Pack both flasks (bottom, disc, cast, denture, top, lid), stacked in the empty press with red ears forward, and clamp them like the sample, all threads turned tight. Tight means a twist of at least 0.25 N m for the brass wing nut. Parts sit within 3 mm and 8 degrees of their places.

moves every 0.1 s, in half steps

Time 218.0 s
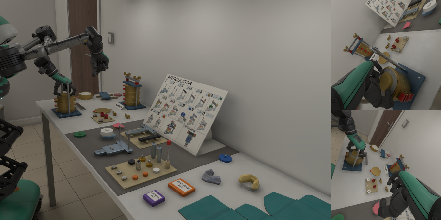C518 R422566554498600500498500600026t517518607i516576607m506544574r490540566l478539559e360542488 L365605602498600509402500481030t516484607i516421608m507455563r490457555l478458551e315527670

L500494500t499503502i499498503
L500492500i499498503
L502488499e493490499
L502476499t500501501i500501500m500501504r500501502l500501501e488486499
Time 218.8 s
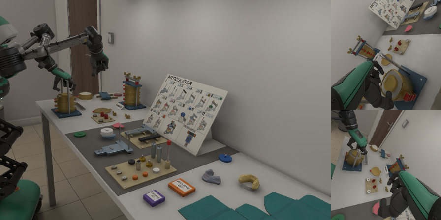C518 R422566554498600500498500600026t517518607i516576607m506544574r490540566l478539559e360542488 L365598602499600510402500481034t515487610i515420611m507456570r490459560l478460555e312525670

L500492500
Lm500500502l500499503
L500496500r500500502l500500502
Lm500500501
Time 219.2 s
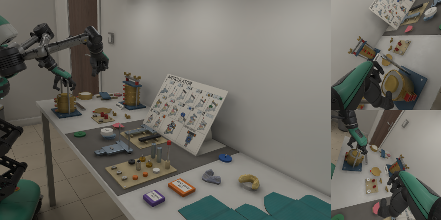C518 R422566554498600500498500600026t517518607i516576607m506544574r490540566l478539559e360542488 L365597602499600510402500481033t515487610i515420610m506456574r490461564l478461559e312524670

hold
Lr500499501
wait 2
Lt501502503i500497505m500500504
Lt503508510i502489512m499498521
Lt500516513i504481513m499477542
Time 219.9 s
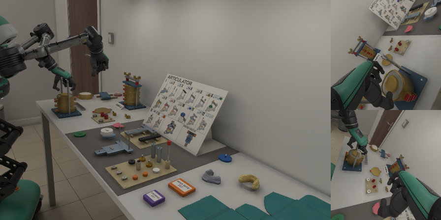C518 R422566554498600500498500600026t517518607i516576607m506544574r490540566l478539559e360542488 L365597602499600510402500481038t516489614i515415617m506457581r490460566l479461560e312524670

Lt500521510i505480508m500445545
Lt499517504i506490503m501447528
Lt501508500m501460508
Lt499503499i503499500m501482500
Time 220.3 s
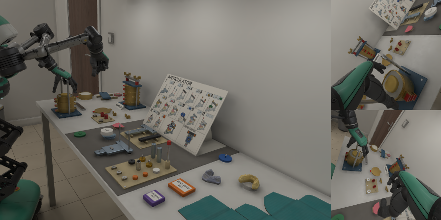C518 R422566554498600500498500600026t517518607i516576607m506544574r490540566l478539559e360542488 L365597602498600510402500481096t516511623i522396625m506402626r490460566l479461560e312524670

hold
hold
Lt500501500
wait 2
L509492513500498500500t500489502i500505501m500506500
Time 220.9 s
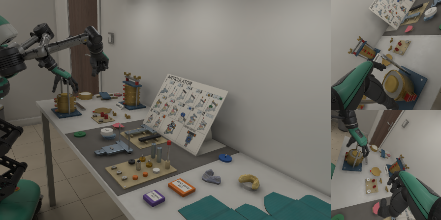C518 R422566554498600500498500600026t517518607i516576607m506544574r490540566l478539559e360542488 L365597602498600510402500481096t515513623i523395624m506393626r490460566l479461560e312524670

L521484530500496500500t500488502i500511501m500511500
L538484555500492500500t500488501i500512501m500511500
L552490575500488500500t500490500i501511500m500511500e477518531
L560496586500486500500t500491500i501510500m500511500e478518528
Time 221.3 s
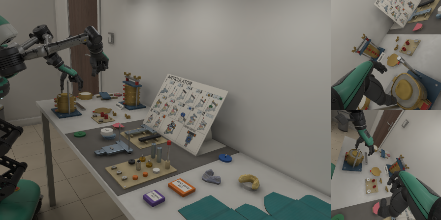C518 R422566554498600500498500600026t517518607i516576607m506544574r490540566l478539559e360542488 L373594613498600509403500475076t515498625i523408626m506406626r490460566l479461560e308527675

L563498587500486500500t499500500i500499500m500501500e483518524
L562500585500486500500t500495500i500502500m500503500r500500499l500500499e488520521
L562500585502488499500t500497500i500503500m500504500r500500501l501500500e494520516
L562500585502488499500t500498499i500503499m500505499r500500501e495516513
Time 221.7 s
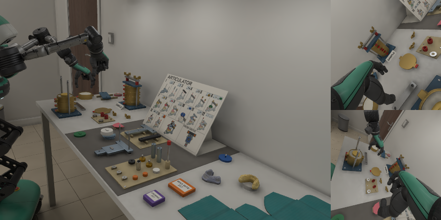C518 R422566554498600500498500600026t517518607i516576607m506544574r490540566l478539559e360542488 L386594631496600509406500466065t515492625i524413626m506412626r490460566l479461559e305531680

L560500586502486499500t500498500i500503500m500504500e503512505
L562498585501486497500t500497500i500501500m500502500r500500499
L562498585501486497500t500499500m500501500r500500499
L562500585500486500500t500497500i500502500m500502500
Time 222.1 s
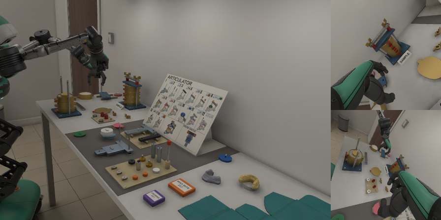C518 R422566554498600500498500600026t517518607i516576607m506544574r490540566l478539559e360542488 L399594650496600508410500457059t515490625i524415626m506416626r490460566l479461560e307534681

L561500584500486500500t500501500i500501500m500499500
L558502587502484499500m500499500e525510488
L555506589502480499500i500499500m500499500e530510483
L548510590501478497500e530512483
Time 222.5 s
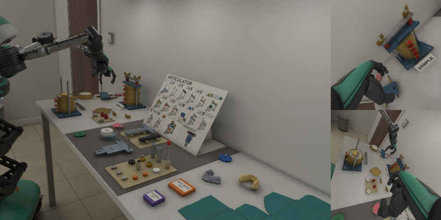C518 R422566554498600500498500600026t517518607i516576607m506544574r490540566l478539559e360542488 L411595669494600508416499446059t515491625i524416626m506415625r490460566l479461560e312537679

L542516591501476497500
L531526594502476499500
Re500498500 L521532597502474499500e525544497
L509540596502474499500
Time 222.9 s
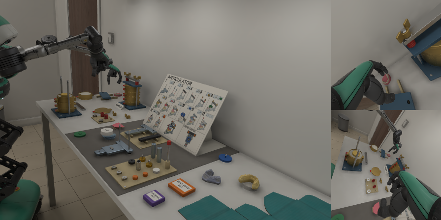C518 R422566554498600500498500600026t517518607i516576607m506544574r490540566l478539559e360542488 L418600689493600507427499432060t515491625i524416626m506415625r490460566l479461560e318544676

L501548593502472499500
L497552586502472499500
L498554577502472499500
L499546556501480497500
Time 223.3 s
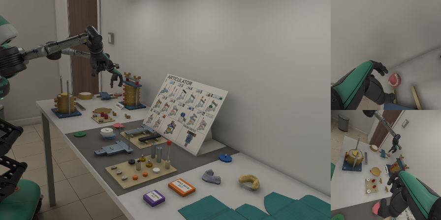C518 R422566554498600500498500600026t517518607i516576607m506544574r490540566l478539559e360542488 L418611708491599505442499418060t515491625i524416626m506415625r490460566l479461560e323553675

L498536532501488497500
L500524513500494500500
L500516504
L500510500
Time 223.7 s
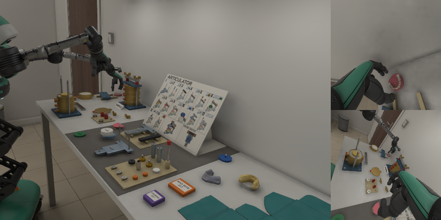C518 R422566554498600500498500600026t517518607i516576607m506544574r490540566l478539559e360542488 L418617712491600504447499415060t515491625i524416626m506415625r490460566l479461560e325557673

L500504500
L500502500
L500502500
hold
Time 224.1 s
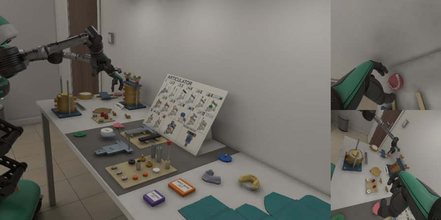C518 R422566554498600500498500600026t517518607i516576607m506544574r490540566l478539559e360542488 L418618713491600504447499415060t515491625i524416626m506415625r490460566l479461560e325557673

hold
hold
L504502498502496499500
L508506498502494499500
L510516497501494497500
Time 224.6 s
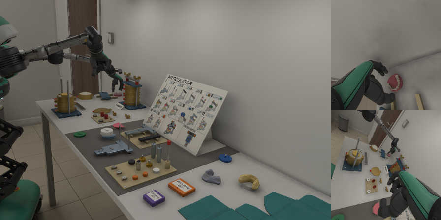C518 R422566554498600500498500600026t517518607i516576607m506544574r490540566l478539559e360542488 L419619712492600505449500414060t515491625i524416626m506415625r490460566l479461560e327558672

L510524497501494497500
L505526497
L502522499
L498514501
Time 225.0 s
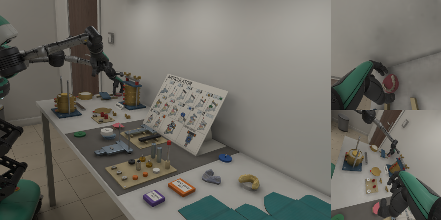C518 R422566554498600500498500600026t517518607i516576607m506544574r490540566l478539559e360542488 L420623712492600505451501413060t515491625i524416626m506415625r490460566l479461560e329562670

L500510500
L500506500
L499506498
hold
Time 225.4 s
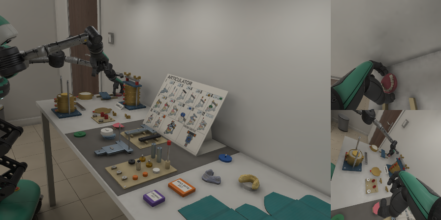C518 R422566554498600500498500600026t517518607i516576607m506544574r490540566l478539559e360542488 L420626712493600505451501413060t515491625i524415626m506415625r490460566l479461560e329563670

hold
Li500501500
hold
Lt500498500i500502500m500503500
Lt500496500i500505500m500505500
Lm500505500
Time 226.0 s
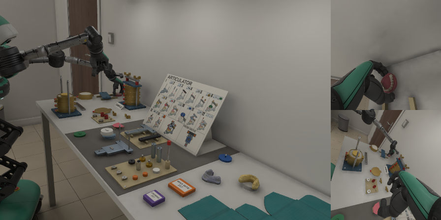C518 R422566554498600500498500600026t517518607i516576607m506544574r490540566l478539559e360542488 L420626712493600505451501413056t515489625i524417626m506419626r490460566l479461560e329563670

Lt500496500m500505500
Lt500496500i500505500m500505500
Lt500496500i500505500m500505500
Lt500501500i500505500m500501500
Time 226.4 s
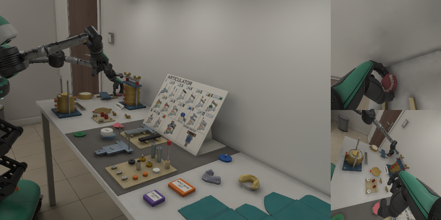C518 R422566554498600500498500600026t517518607i516576607m506544574r490540566l478539559e360542488 L420626712493600505451501413050t515487625i524421626m506423626r490460566l479461560e329563670

Li500505500
Li500505500
Li500506500
Lt500495499i500502499m500503499
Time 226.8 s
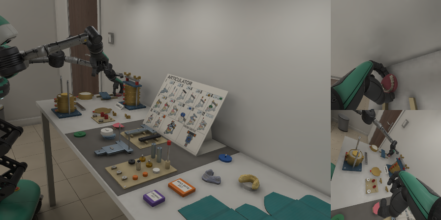C518 R422566554498600500498500600026t517518607i516576607m506544574r490540566l478539559e360542488 L420626712493600505451501413051t515489625i524423626m506423626r490460566l479461560e329562670

L500502500t501490499i499503499m500505499r500500498l500500498
Lt501487499i499504499m500505499r500500497l500500497
Lt501489499r500500497
Lt501489499i500505500m500505499r500500497l501500497
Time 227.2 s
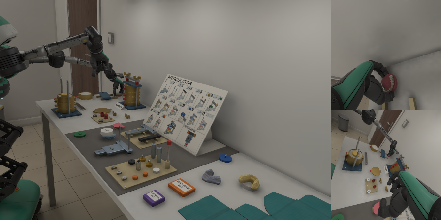C518 R422566554498600500498500600026t517518607i516576607m506544574r490540566l478539559e360542488 L420626712493600505451501413048t515487624i524423625m506424625r490460563l479461557e329563670

Lr500500497
Lr500500497l501499498
L500500500r500500497l500500498
L500490500e501490497
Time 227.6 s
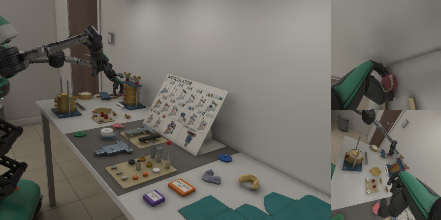C518 R422566554498600500498500600026t517518607i516576607m506544574r490540566l478539559e360542488 L420626712493600505451501413048t515487624i524423626m506424625r491460559l479461554e329563670

L499476498t500489499r500499497l500500498e502480499
L495454489
L486442476498502501500
L474438451498506501500i499506499r499499499l500499499
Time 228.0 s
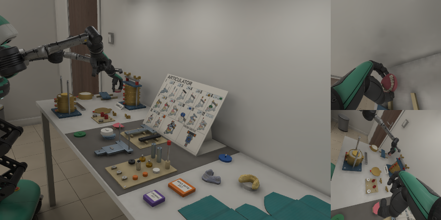C518 R422566554498600500498500600026t517518607i516576607m506544574r490540566l478539559e360542488 L419616708493600505450500413048t515487624i524423626m506424625r491459557l479460552e327556672

L461444425500510500500
L453458409500512500500e443462543
L451468404498512501500t501489499r500498499l500499499
L450476402499512503500
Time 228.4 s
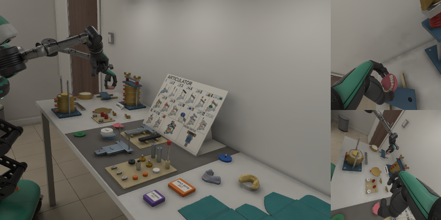C518 R422566554498600500498500600026t517518607i516576607m506544574r490540566l478539559e360542488 L410608692493600506444501417048t515487624i524424625m506424625r490458557l478459551e315547680

L450478402499514503500
L450480402498514501500
L450480402498512501500e480478505
L451480399499512503500
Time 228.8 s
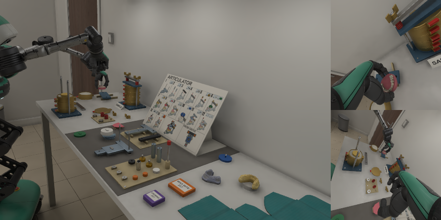C518 R422566554498600500498500600026t517518607i516576607m506544574r490540566l478539559e360542488 L399603669494600507435501424048t515487624i524424625m506424625r490457556l478459551e309543683

L451480399499512503500
L449478400498514501500
L450478402498514501500
L450480402498512501500e508478485
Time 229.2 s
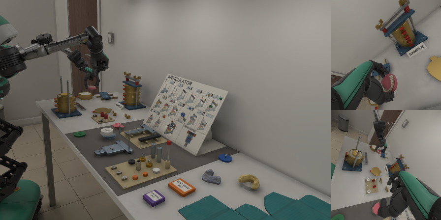C518 R422566554498600500498500600026t517518607i516576607m506544574r490540566l478539559e360542488 L388599648495600508428501430048t515487624i524424625m506424625r490457556l478459551e308540683

L451480399499512503500e514470478
L451480399501512502500
L451478399500514500500
L449480400498514501500e523470464
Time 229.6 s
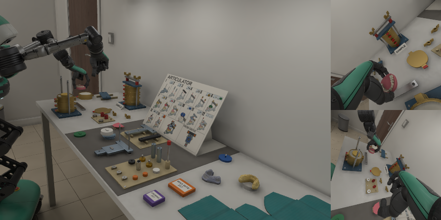C518 R422566554498600500498500600026t517518607i516576607m506544574r490540566l478539559e360542488 L378595627496600508422502437048t515487624i524424625m506424625r490457556l478459551e311534678

L450480402499512503500e524462457
L453484403499512503500e526462449
L454492407498512501500e529474450
L466502430498510501500e525486461
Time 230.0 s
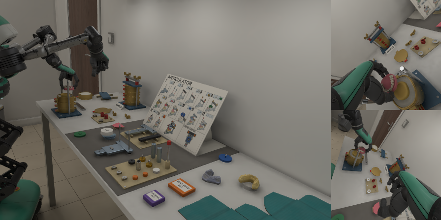C518 R422566554498600500498500600026t517518607i516576607m506544574r490540566l478539559e360542488 L368592607496600509417501445048t515487624i524424625m506424625r490457556l478459551e317527668

L476510456e520494472
L487514478
L496514491500502500500
L499510498500502500500
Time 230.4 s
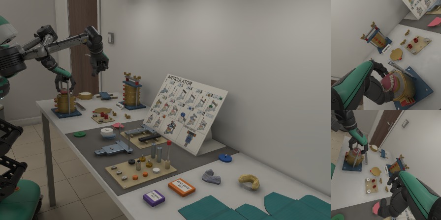C518 R422566554498600500498500600026t517518607i516576607m506544574r490540566l478539559e360542488 L366595603496599509416501446048t515487624i524424625m506424625r490457556l478459551e320526664

L500506500
L500504500
hold
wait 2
L500502500
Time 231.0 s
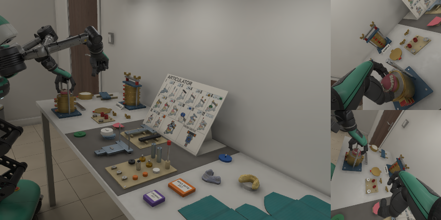C518 R422566554498600500498500600026t517518607i516576607m506544574r490540566l478539559e360542488 L366596603496600509416501446048t515487624i524424625m506424625r490457556l478459551e320527664

L500506500
L497512499
L497516499
L500514500
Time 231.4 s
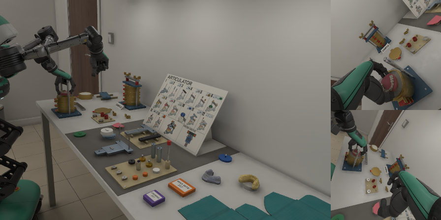C518 R422566554498600500498500600026t517518607i516576607m506544574r490540566l478539559e360542488 L366599603496600509416501446048t515487624i524424625m506424625r490457556l478459551e321528664

L500510500
L500508500
L498506501
hold
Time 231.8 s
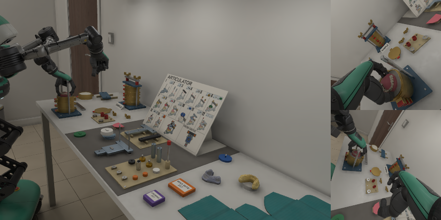C518 R422566554498600500498500600026t517518607i516576607m506544574r490540566l478539559e360542488 L366600603496600509416501446048t515487624i524424625m506425625r490457556l478459551e322529663

hold
L500502500
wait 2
Lt501492499i500504499m500504499
L498500501t500497500i500501500m500501500
L498498501t500501500i500499500m500499500
Lt500501500i500499500
L500496500t500502500i500498500m500498500
L499494498t500502500i500498500m500498500
L497492499t500502500m500498500
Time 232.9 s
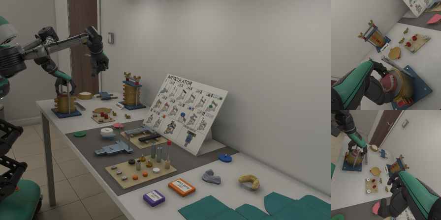C518 R422566554498600500498500600026t517518607i516576607m506544574r490540566l478539559e360542488 L366600603496600509416501446052t515489624i524421625m506422625r490457556l478459551e322528664

L496488497t500501500i500498500m500497500r500501501l500501501
L497478499t500499500r500501502l501502503
L500472500t500498500m500498500r500502506l500502505
L500474500r500501504
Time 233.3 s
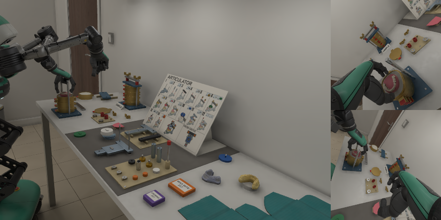C518 R422566554498600500498500600026t517518607i516576607m506544574r490540566l478539559e360542488 L365596602496600509416501446055t515489624i524419625m506419625r490459559l479461554e321527664

L500482500r500503504l500500502
L500488500r500502503l500499503e494490496
Lr500501503
L497496499
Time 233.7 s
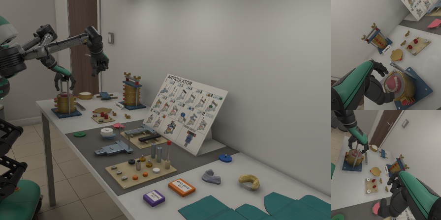C518 R422566554498600500498500600026t517518607i516576607m506544574r490540566l478539559e360542488 L365593602496600509416501446054t515488624i524419625m506419625r490461564l478460558e319525664

Lr500499501l501500501
L500498500r500499502l501501502
Ll501501501
hold
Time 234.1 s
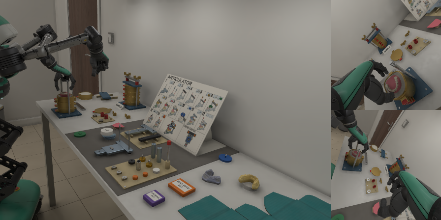C518 R422566554498600500498500600026t517518607i516576607m506544574r490540566l478539559e360542488 L365593602496600509416501446054t515488624i524419625m506419625r490460565l479461559e319525664

hold
L498478501t500505500i500494500m500494500
L499454503t500511500i500488500m500489500
L500426509t500515500i500484500m500484500
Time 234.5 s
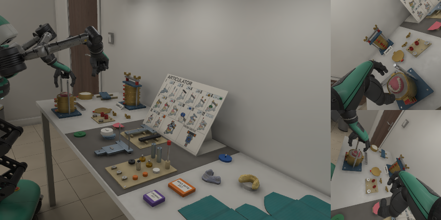C518 R422566554498600500498500600026t517518607i516576607m506544574r490540566l478539559e360542488 L365586603496600509416501446069t515495625i524411625m506411625r490460566l479461559e318524664

L502410521500504500500t501516500i499485500m500483500
L502416546500508500500t500514499m500486500e449490541
L504436572500512500500e440506559
L505470591500516500500i500496499e435530572
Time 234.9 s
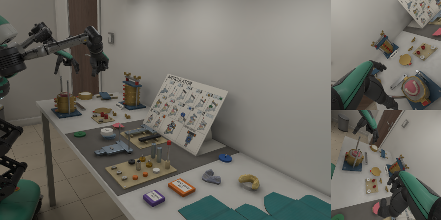C518 R422566554498600500498500600026t517518607i516576607m506544574r490540566l478539559e360542488 L366571614496600509412501452096t515511623i523398625m506395626r490460566l479461559e308523672

L505500600500518500500t500501500e433550577
L503526601500518500500e432562571
L504538598500516500500
L503550592502516499500
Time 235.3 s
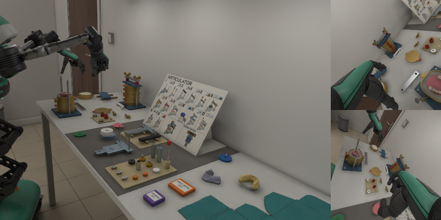C518 R422566554498600500498500600026t517518607i516576607m506544574r490540566l478539559e360542488 L367575633497600509407501462096t515512623i523395624m506394626r490460566l479461559e293535688

L503556588502514499500
L503562583500514500500
L505564582500514500500
L503564583500514500500
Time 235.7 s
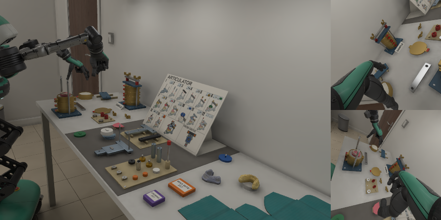C518 R422566554498600500498500600026t517518607i516576607m506544574r490540566l478539559e360542488 L368590653498600509403501474096t515511623i523395624m506394626r490460566l479461559e280550695

L503564583500514500500
L502564581502514499500
L502566581502514499500
L504564581500514500500
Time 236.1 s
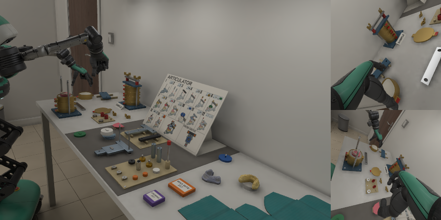C518 R422566554498600500498500600026t517518607i516576607m506544574r490540566l478539559e360542488 L368604671499600510401501484096t515511623i523395624m506394626r490460566l479461559e268561697

L504560576500512500500
L502546559500510500500
L501530539
L500516522501504497500
